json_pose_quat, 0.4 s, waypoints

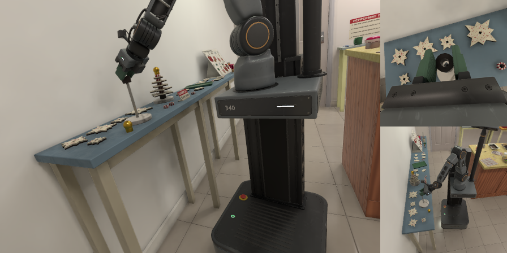R 293 -405 1052, 5 -85 -53, -100 -6 0, 30. Base. Camera 752 226 1042, -74 -60 -32, -57 80 -20
{"arm": {"position": [0.293, -0.405, 1.052], "rotation": [0.333, 0.638, -0.599, 0.353], "gripper": 0.030}, "base": [0.000, 0.000, 0.000]}

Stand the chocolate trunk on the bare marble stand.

{"arm": {"position": [0.293, -0.405, 0.965], "gripper": 0.029}}
